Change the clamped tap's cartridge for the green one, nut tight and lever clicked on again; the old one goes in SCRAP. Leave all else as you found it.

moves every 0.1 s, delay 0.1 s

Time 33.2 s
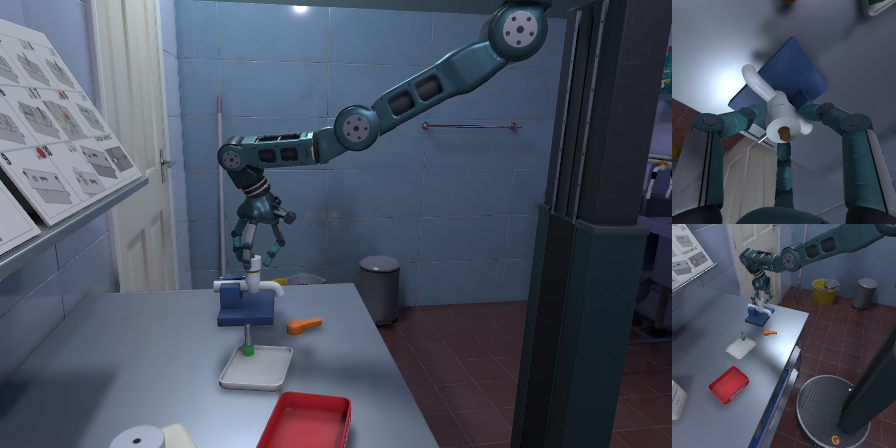C514 R455583508483598495407482468051t500466653i530517653m471517652e513508499

R500499499500556500500
R500499499500556500500
R500500499499556500500
R500500500499556500500
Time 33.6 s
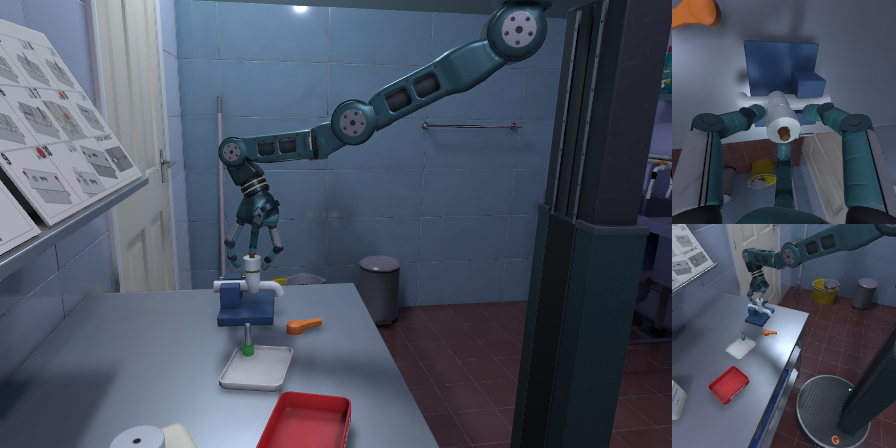C514 R455583507484598509413482545051t500466653i530517653m471517652e511505502

R500500500500556500500
R499500500500556500500
R499501500500556501500
R499500500500556501500
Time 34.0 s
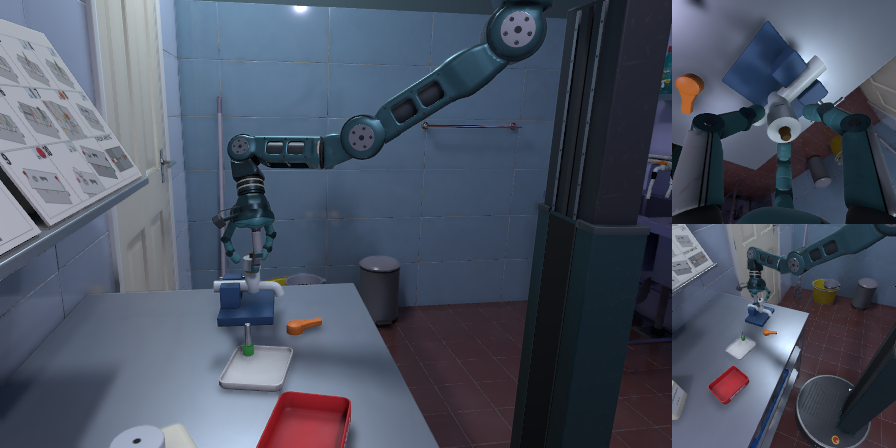C514 R455583507495598517472482594051t500466653i530517653m471517652e516513504

R499500500500556500500
R499500501499556500500
R500500501500556500500
R500500501500556500500
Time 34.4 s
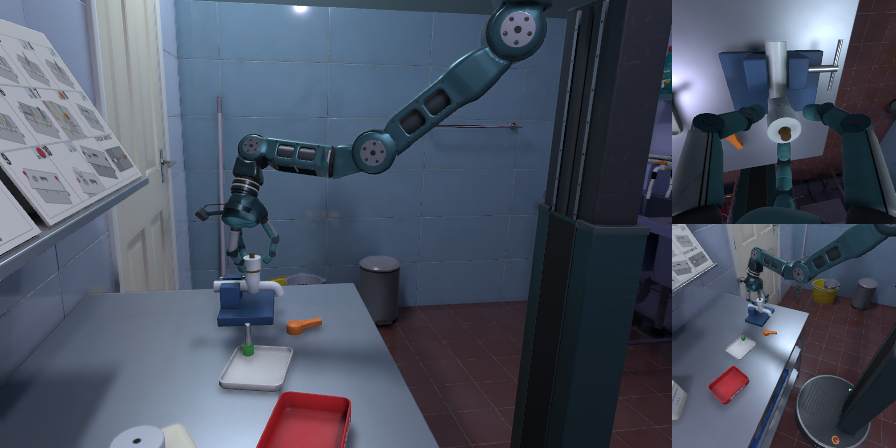C514 R455583508511598514558482580051t500466653i530517653m471517652e524522503

R500500500500555501500
R500500500500549501500
R500500500500540500500
R499500500500529500500
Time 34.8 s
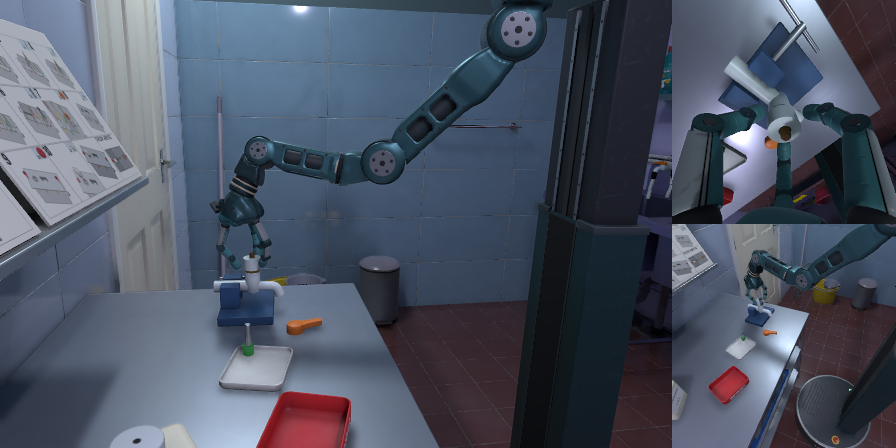C514 R455583508516599505594483529051t500466653i530517653m471517652e527525501

R500501500500519500500t500503500i497498500m501499501
R501500499500510500500t500509500i492496500m506496501
R500500500500505500500t500512500i490494500m510494500
Rt500504499i495497499m505497499
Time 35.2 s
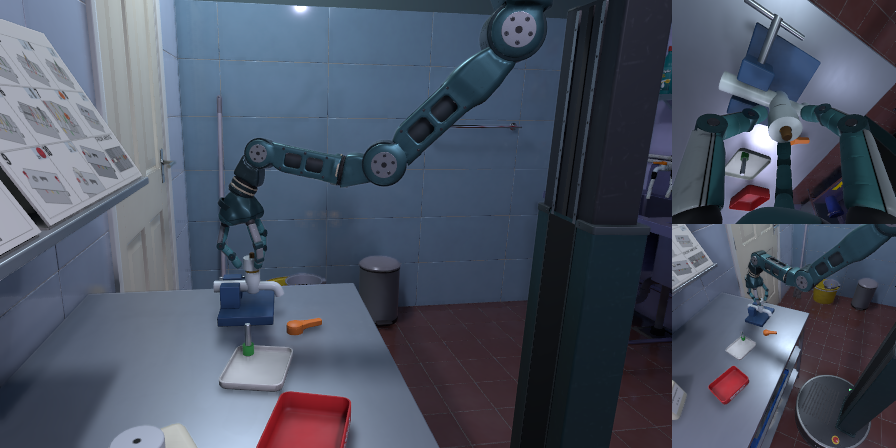C514 R455583508517599501598483505039t500473653i524514653m476514653e527526500

R500500500t500513495i482490492m517490492
Rt500524487i469482480m529483481
Rt500531483i463479473m536479474
R500499500500498500500
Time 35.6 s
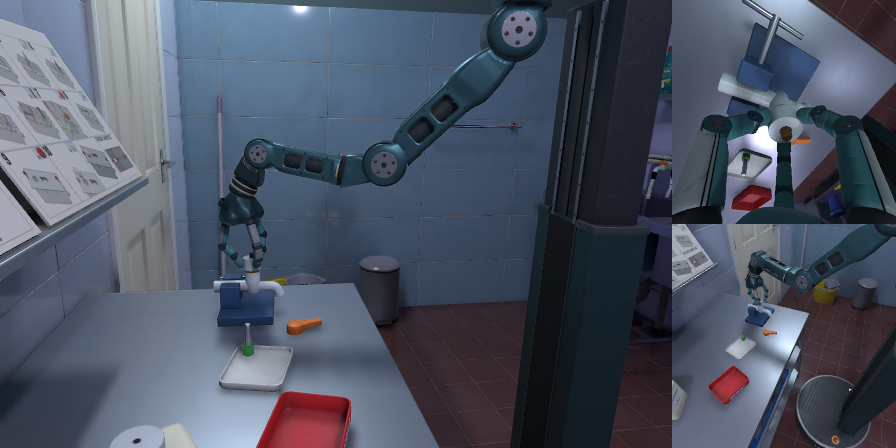C514 R455583508517598501598483505033t500475651i522513652m479512651e528526500

R500499500500489500500t500524488i469482480m528484482
R500499500500478500500t500520491i473484484m524486486
R500499499500462500500
R501499499500450500500i473484484
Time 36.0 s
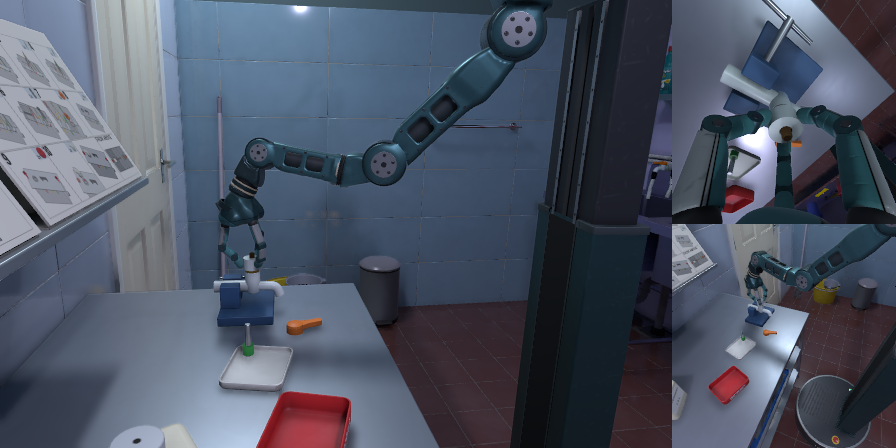C514 R455583507516599506592483534033t500475651i522513652m479512651e527525501

R501499499500443500500t500523489i470482481m528484483
R501499500500442499500t500526486i467480477m531482479
R501499500500442499500t500529484i464479473m534480476
R501499500500443500500i464479473
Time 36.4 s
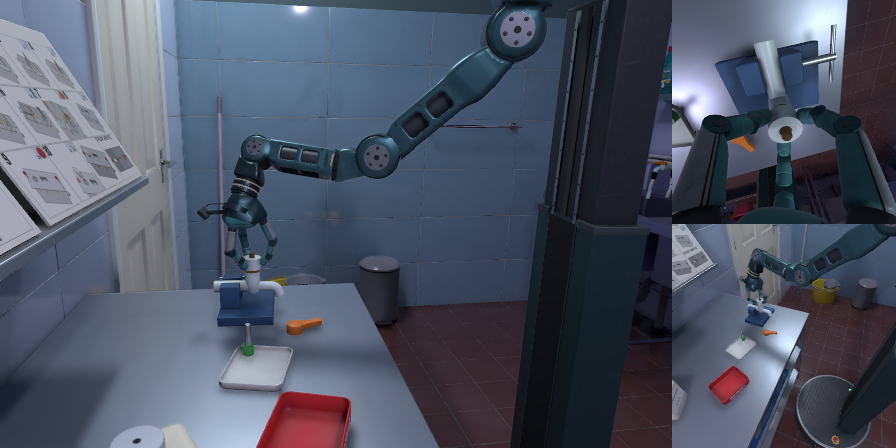C514 R455583507507598516538482591033t500475651i522513652m479512651e523521503

R501499500500443500500
R500499501501443500500i464478473
R500499501501442500500
R500499501501442500500
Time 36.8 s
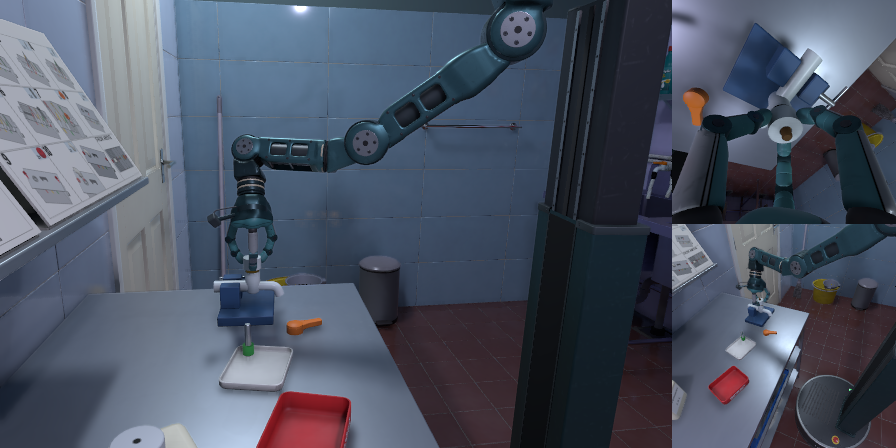C514 R455583507494598516469482593033t500475651i522513652m479512651e518515504

R500499501501442500500
R499499501501442500500
R499499501501442500500
R499499501501442500500
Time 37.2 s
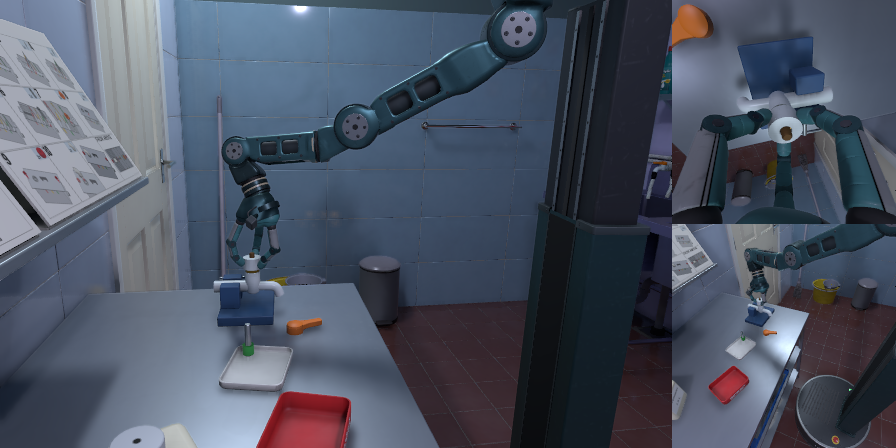C514 R455583508483598504407483531033t500475651i522513652m479512651e512506502

R499499501501442500500
R498500501502442501500i464478473
R498500501502442501500i464478473
R498500500501442501500i465478473
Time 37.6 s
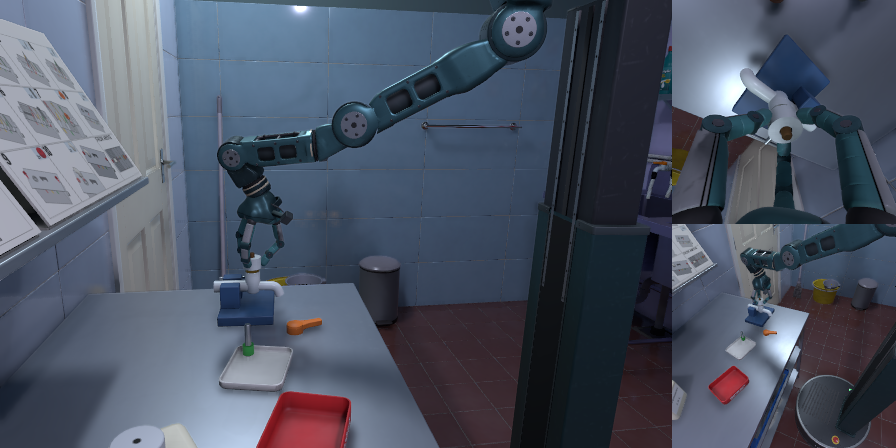C514 R455583508484598492409482461033t500475651i522513652m479512651e512506500

R498500500501442501500i465478473
R498500500501442501500i465478473
R498500499501442501500i465478473
R498500499501441501500i465478473
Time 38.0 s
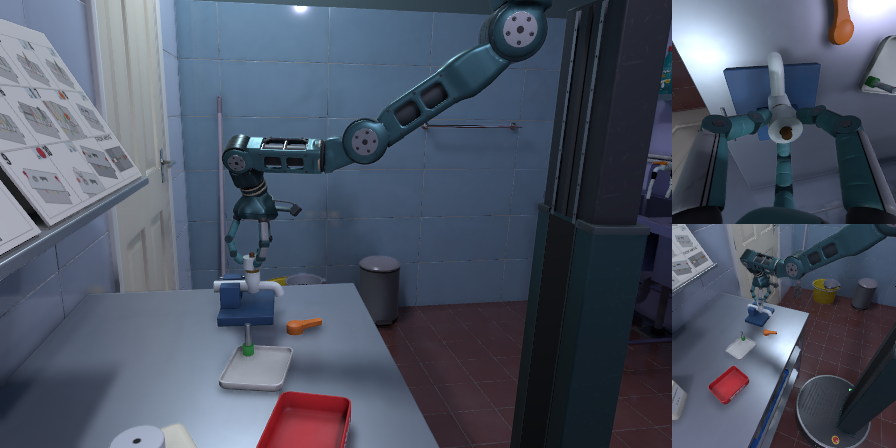C514 R455583508497598483477482404033t500475651i522513652m479512651e518516497

R498500499500442501500i465478473
R499500499500442501500i465478473
R499500499500442501500i465477473m533481477
R499500499500443501500i465477473
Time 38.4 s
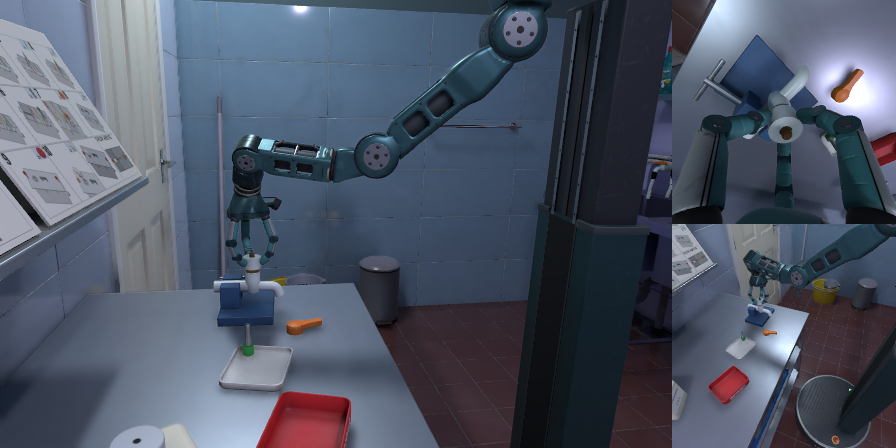C514 R455583508511598486555482418033t500475651i522513652m479512651e524523497

R499500499500450501500i465477473
R500500499500458501500i465477473
R500500499500470501500i465477473
R500500500499480500500t500522489i472482481m526485484
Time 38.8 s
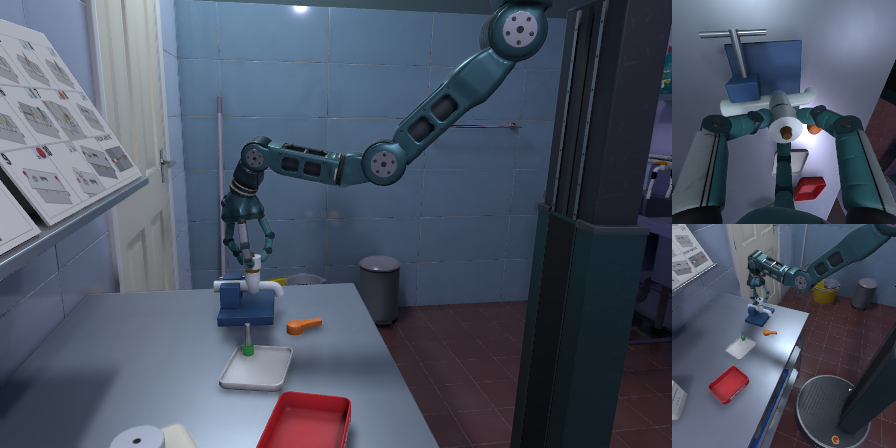C514 R455583508516599495592483465033t500476651i522513652m479512651e527526498

R500500500499489500500t500508497i489493495m510494496
Rt500499500i500500501m500500501
R500499500500502500500t500499500i501500500m499500500
R500499500500508500500t500499500i501501500m499501500
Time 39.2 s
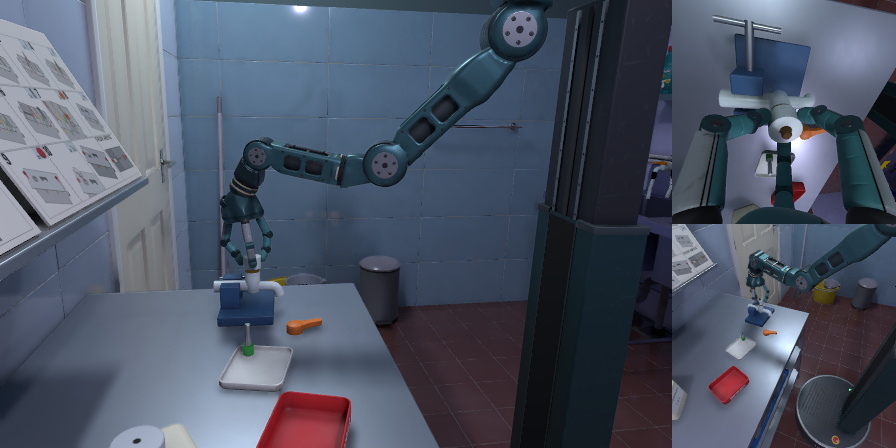C514 R455582508516599495595483474036t500474652i523513653m478513652e527526499

R500499501500517500500t500499499i501501499m499501499
R500499501500526500500t500495500i505503500m495503500
R500499501500537500500t500493500i505503500m494504500
R501499500500544500500t500494501
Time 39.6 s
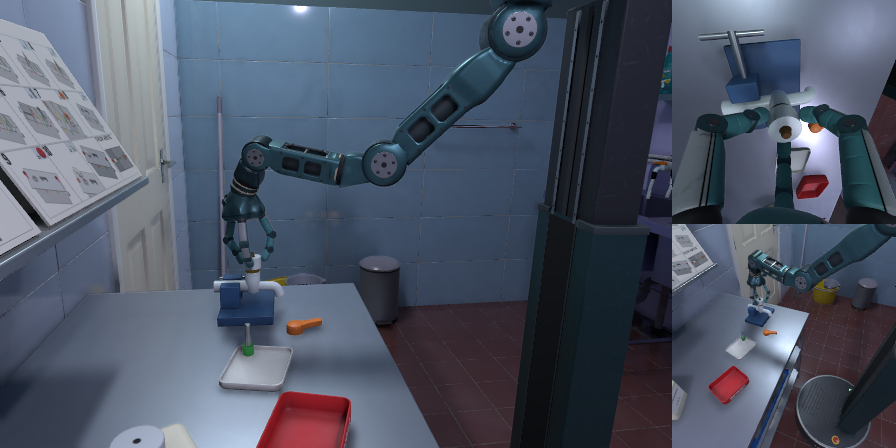C514 R455582508514599491584483448043t500470651i526515652m474515652e527526498

R501500501500548500500t500497501
R501500500500548500500
R500500500500548500500
R500500500500548499500
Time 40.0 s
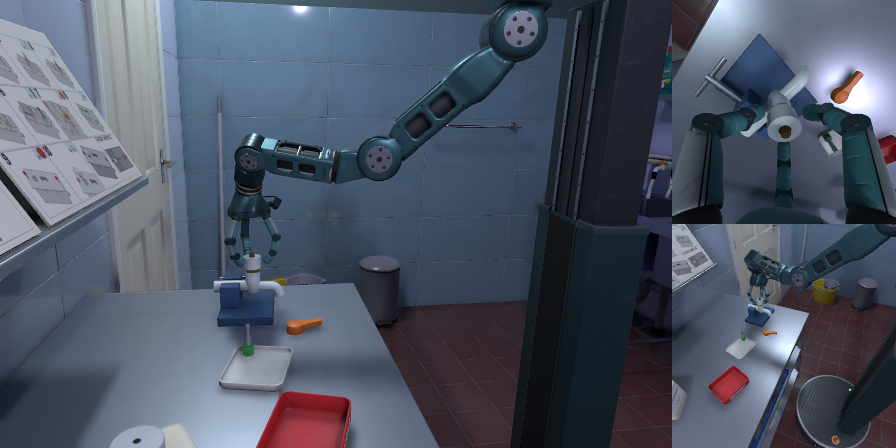C514 R455582508504598483524483405052t500466652i529517652m470517652e523522497

R500500500500548499500
R501500500500547500500
R501500500500542500500
R501499500500535500500
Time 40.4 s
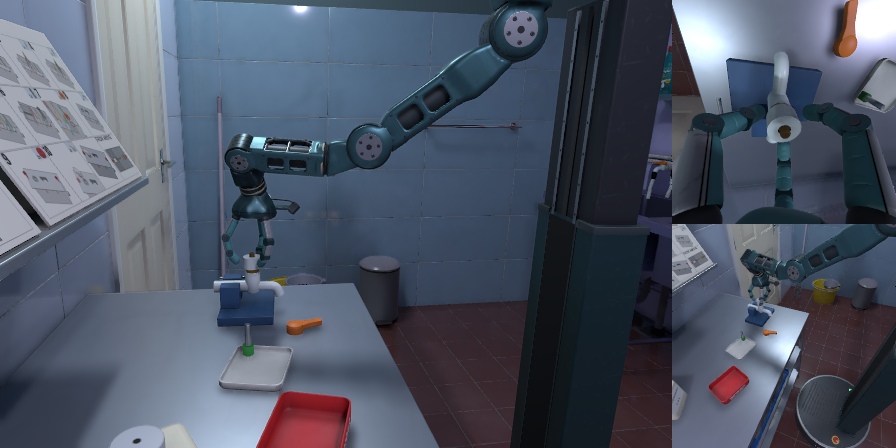C514 R455582508493598484460482410052t500466652i529517652m470517652e518516497

R500499500500525500500
R500500500500516500500t500503500i498499500m502499500
R500500500500509500500t500508500i493496500m507496500
Rt500512500i490494500m510494500
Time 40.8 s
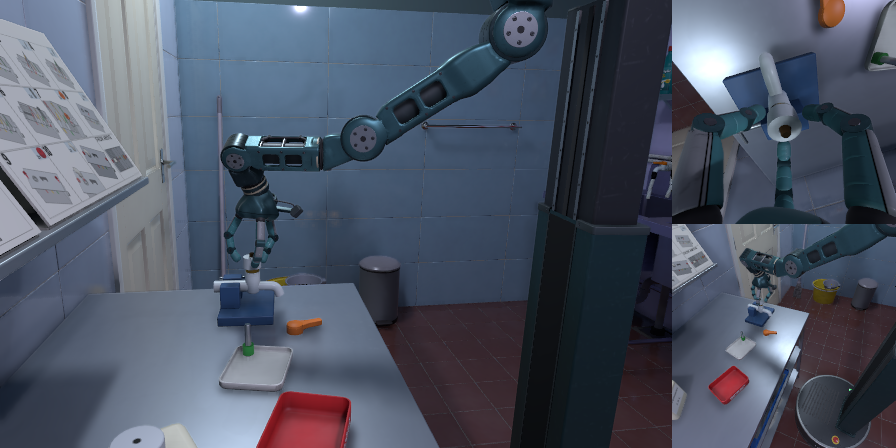C514 R455582508488598487437483424047t500469652i528516652m472516652e516513498

R500500500500501500500t500505500i496498500m504498500
Rt500508497i490494496m509495496
Rt500519491i476486487m522488488
Rt500529484i465480475m533481477
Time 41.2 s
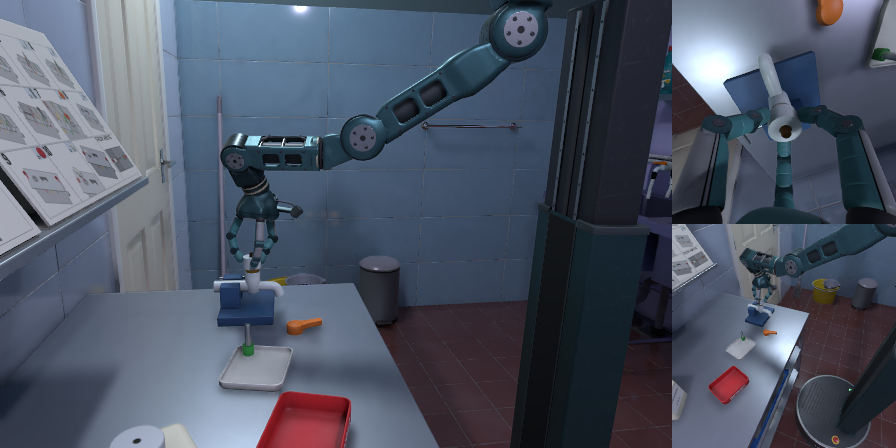C514 R455582508488598487437483425036t500474652i523513652m478513652e516513498

Rt500524488i470483481m527484483
Rt500520490i474485484m523487486
R500498499m523487487
R499498499
Rt500522489i473484483m525486485
Rt500525487i470482479m528484482
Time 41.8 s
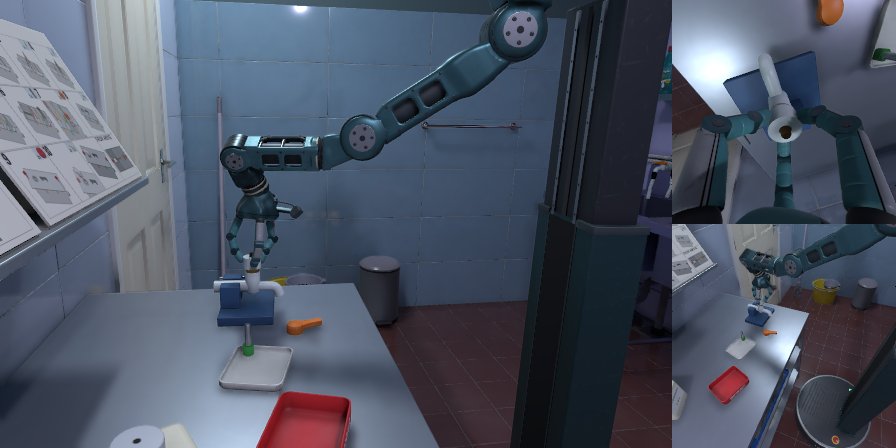C514 R455582508489599487437483425033t500475652i522513652m479512651e515512498

Rt500528485i466480476m531482479
Rt500529484i465479474m532481477
R499498499500495500500
R499498500500486500500
R499498500499473500500
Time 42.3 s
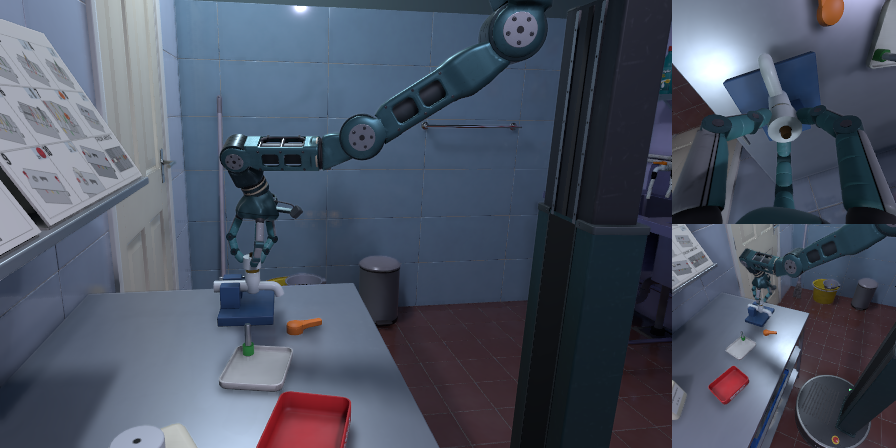C514 R455582508489599487438483423033t500475651i522513652m479512651e515512498

R499498499499460501500
R498498499500452501500
R498498499500448501500
R499498499500448500500
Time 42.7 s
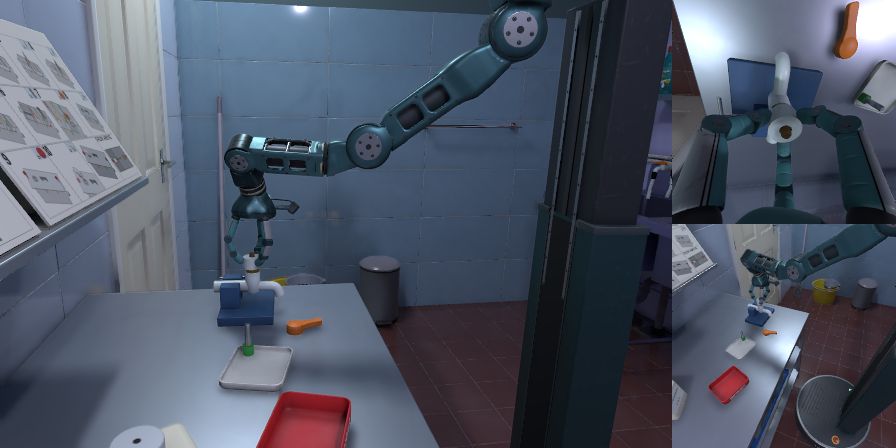C514 R455582508497598483484483403033t500475651i522513652m479512651e519517497

R499498499500448501500
R499498499500448501500
R499497499499449501500
R499496499499453500500
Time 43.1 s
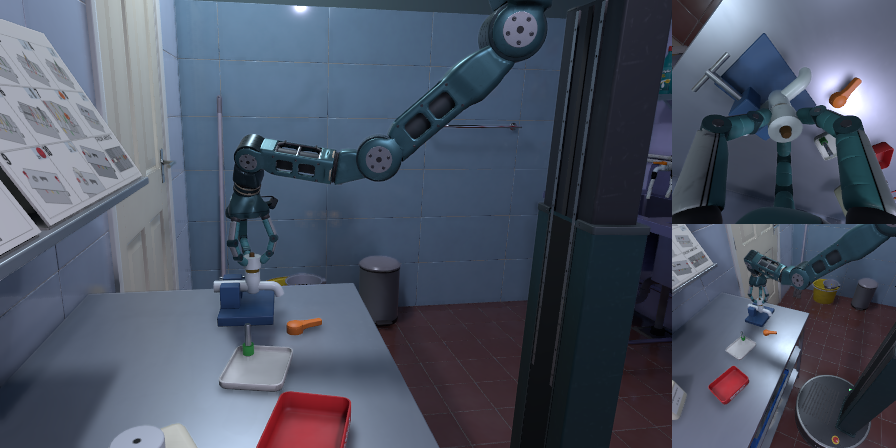C514 R455582508510599486554483418033t500475651i522513652m479512651e525523497

R500498500500459500500i465479474m532482478
R500499500500468500500i465478474
R500499500500478500500i466478474
R500499500500488500500t500526486i468480477m529483481
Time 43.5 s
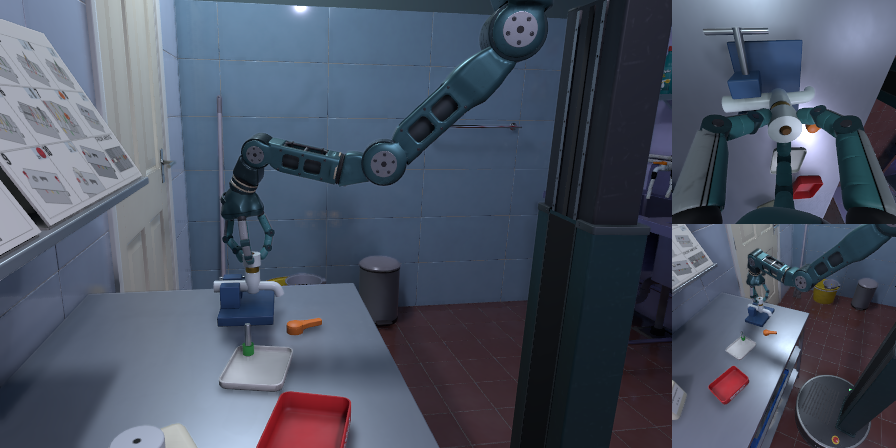C514 R454581507516598494592483466033t500475651i522513651m479512651e527525499

R500499500500495500500t500520490i474483484m522487487
Rt500520491i475484485m522487488
Ri475483485
Ri475483485
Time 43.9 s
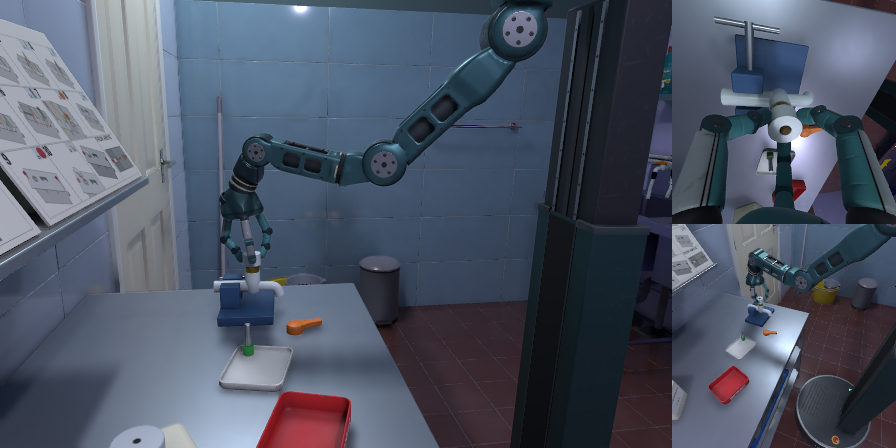C514 R454580508517598495595483473033t500475651i522513652m479512651e527526499

Ri475483485
Ri475483485
R500501500i475483485
Ri475483485
Ri475483485
Ri475483485
Ri475483485m522487488
Ri475483485
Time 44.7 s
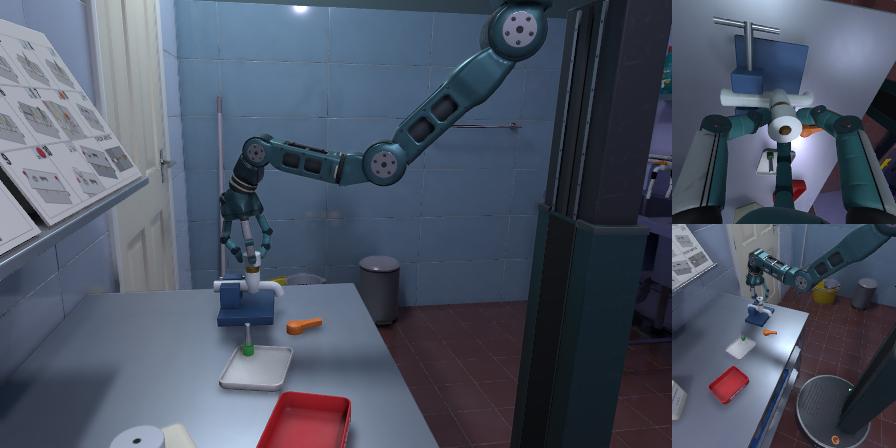C514 R454581508517598495595483473033t500475651i522513652m479512651e527526499

R500495500501500501500i476483485
R501489500501500503500i476483484
R501482500i476483484
R502478500i476482485
R505476502i476482485
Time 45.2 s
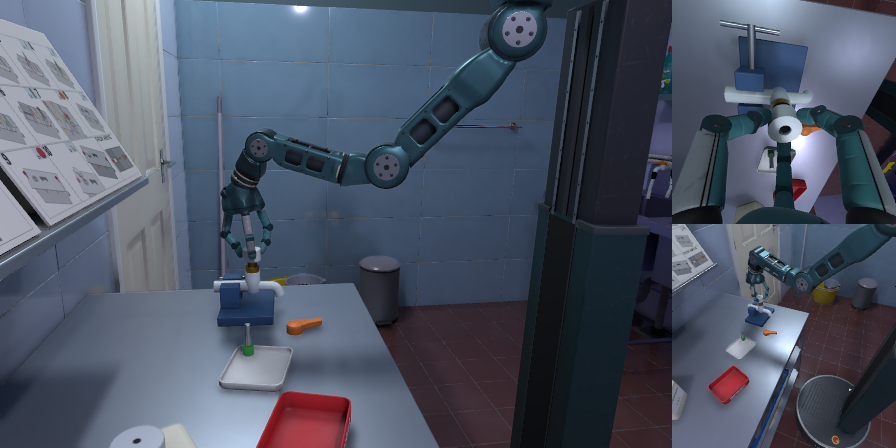C514 R455577508514599496595486472033t500475651i522513651m479512651e528527499

R510479504500502499500i476482485
R521488509500505499500i476482485
R531498513500508500500i476482485
R540504516500511500500t500522490i474481483m524486487
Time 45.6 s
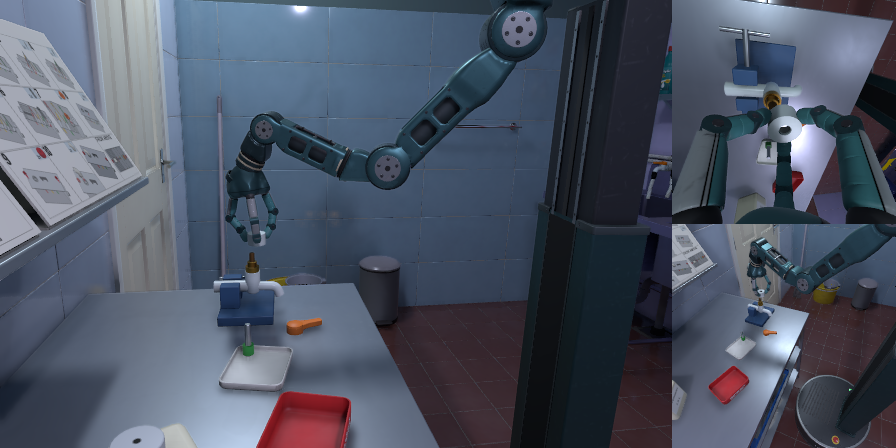C514 R461569510514599496594485468033t500475651i522513651m479512651e533531500

R544507518500512499500t500525487i471479479m527484483
R544514518500512499500t500528485i468478476m530482480
R540522517500511499500t500529484i466477474m532481478
R532532513500509499500t500526486i469478477m529483481
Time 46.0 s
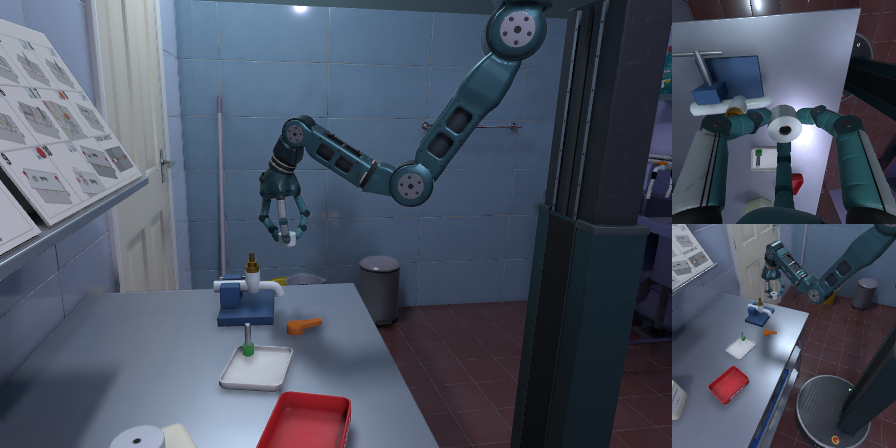C514 R476572517513599494588486455033t500475651i522513651m479512651e544538501

R522540509500506500500t500521490i476482484m522487487
R512546506501505500500t500520491i476482485m521487488
R505547502i476482485
R501543500500502500500t500522490i474481483m524486487
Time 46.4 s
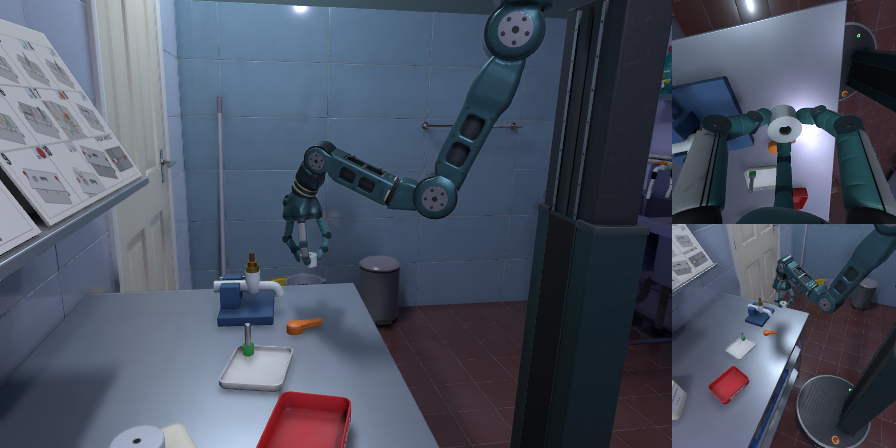C514 R487590521512599492582486445033t500475651i522513651m479512651e557544500

R500538500500502500500t500525487i471479479m527484483
R499528501t500528485i468477476m530482480
R500521500t500529484i467477474m531481478
R500514500t501527486i469478477m529483481
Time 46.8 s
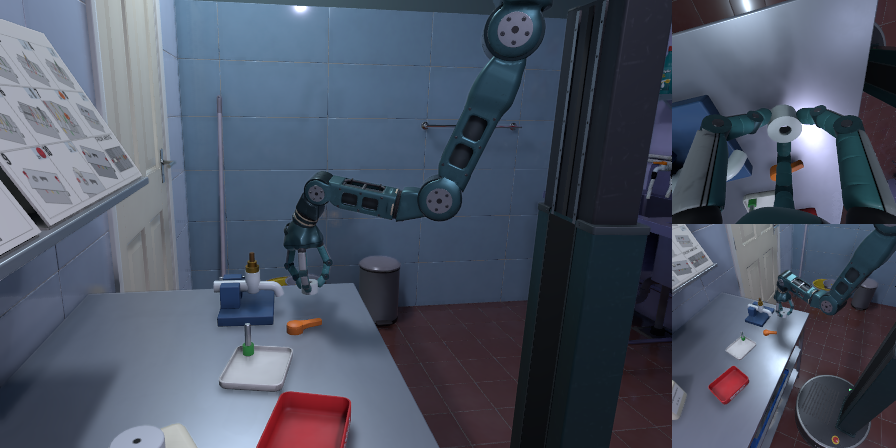C514 R487603521513599492581485443033t500475651i522513651m479512651e558544500

R500511500t500518492i478484487m520488490
R500506500500501500500t500506498i492494497m507496498
Rt500499500i500500501m500500501
Rt500499500i501500500m499500500
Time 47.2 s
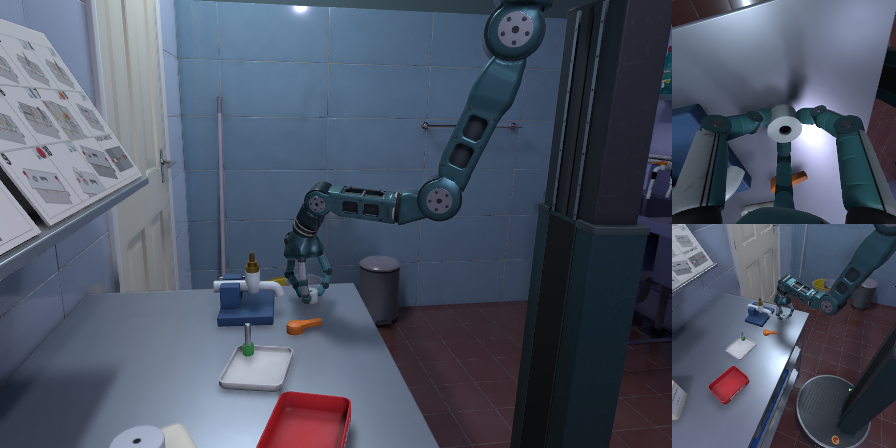C514 R487608521513599492581485443034t500474652i522513651m479512651e558544500

Rt500499499i501501499m499501499
Rt500498500i501501499m499501499
Rt500495500i504502500m495503500
Rt500494501i505503501m494503501
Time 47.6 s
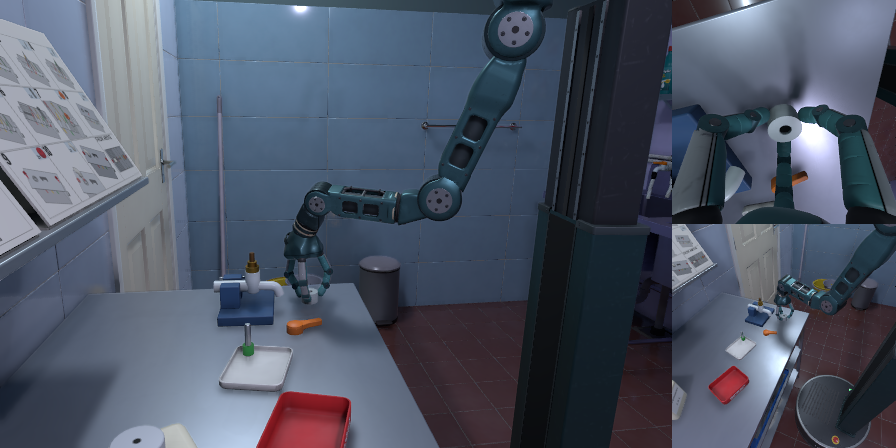C514 R487608521513599492581485443039t500472651i525514652m477513651e558544500

hold
hold
hold
Rm499501500
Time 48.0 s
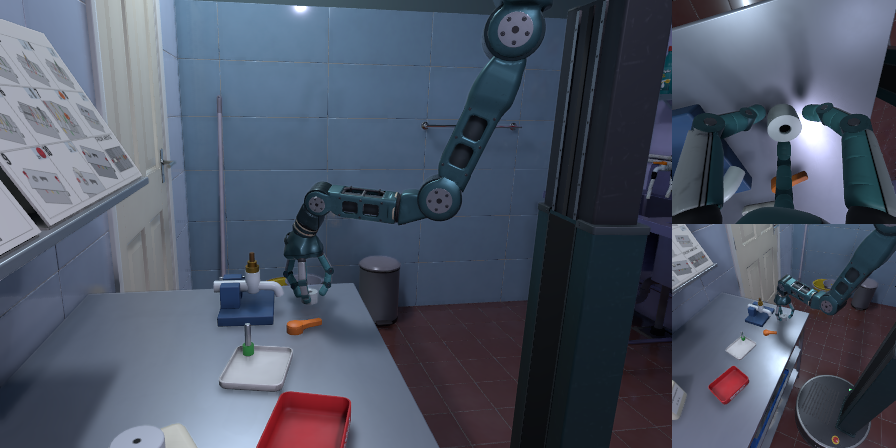C514 R487608521513599492581485443051t500466652i529517653m471517652e558544500

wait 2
R500494500t500499500i501501500m499501500
R500488500
R500480500500500501500t500499500
R500473499
